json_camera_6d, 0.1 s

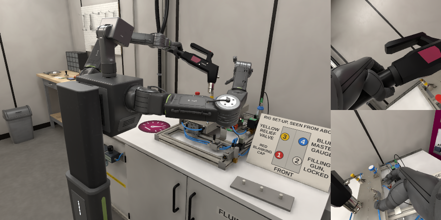R 358 -138 1208, -44 26 86, 90 14 41, 55, tips 13 6 105, 20 73 105, 5 73 105, -8 33 55, -17 32 50. L 94 -341 1390, 38 62 69, -56 75 -37, 11, tips 13 -16 102, 18 -47 106, 4 -31 101, -9 -39 99, -23 -44 91. Base. Camera 650, 0 -94 -33
{"right": {"position": [0.358, -0.138, 1.208], "rotation": [0.009, -0.954, 0.298, 0.900, 0.138, 0.413], "gripper": 0.055, "thumb": [0.013, 0.006, 0.105], "index": [0.020, 0.073, 0.105], "middle": [0.005, 0.073, 0.105], "ring": [-0.008, 0.033, 0.055], "little": [-0.017, 0.032, 0.050]}, "left": {"position": [0.094, -0.341, 1.390], "rotation": [0.741, 0.243, -0.625, -0.556, 0.745, -0.369], "gripper": 0.011, "thumb": [0.013, -0.016, 0.102], "index": [0.018, -0.047, 0.106], "middle": [0.004, -0.031, 0.101], "ring": [-0.009, -0.039, 0.099], "little": [-0.023, -0.044, 0.091]}, "base": [0.000, 0.000, 0.000]}

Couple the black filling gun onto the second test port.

{"right": {"position": [0.357, -0.140, 1.224], "rotation": [0.004, -0.951, 0.311, 0.887, 0.147, 0.438], "gripper": 0.055, "thumb": [0.013, 0.005, 0.105], "index": [0.020, 0.073, 0.105], "middle": [0.005, 0.073, 0.105], "ring": [-0.008, 0.033, 0.055], "little": [-0.017, 0.032, 0.050]}, "left": {"position": [0.131, -0.341, 1.384], "rotation": [0.693, 0.252, -0.676, -0.600, 0.721, -0.346], "gripper": 0.000, "thumb": [0.018, -0.062, 0.081], "index": [0.013, -0.012, 0.086], "middle": [0.005, -0.026, 0.097], "ring": [-0.009, -0.038, 0.099], "little": [-0.023, -0.043, 0.091]}, "base": [0.000, 0.000, 0.000]}
